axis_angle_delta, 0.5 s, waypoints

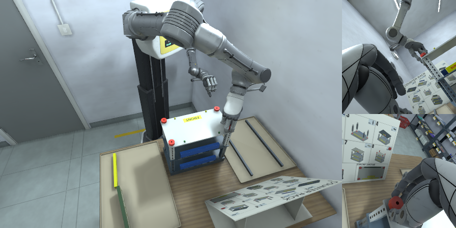R 645 -193 275, 0 1 -100, 27 -96 -1, 17, tips 16 34 134, 26 68 135, 6 66 135, -11 43 69. L 369 81 163, 75 -52 -42, -34 24 -91, 19, tips 12 -8 134, 22 -42 120, 5 -43 116, -11 -41 115. Base. Camera 825 -733 871, -50 50 -71, 72 70 -2

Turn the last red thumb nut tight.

right position: 0.1 0.1 0.0; rotation: 0.00 0.00 -1.00 60.3; gripper: 0.2; thumb: 0.1 1.9 -0.7; index: -0.2 -1.2 -0.4; middle: 0.0 -0.9 -0.4; ring: 0.0 0.1 -0.6
left position: 0.0 0.0 0.0; rotation: 0.30 -0.78 -0.55 0.1; thumb: 0.0 0.0 0.0; index: 0.0 0.0 0.0; middle: 0.0 0.0 0.0; ring: 0.0 0.0 0.0
base: 0.0 0.0 0.0
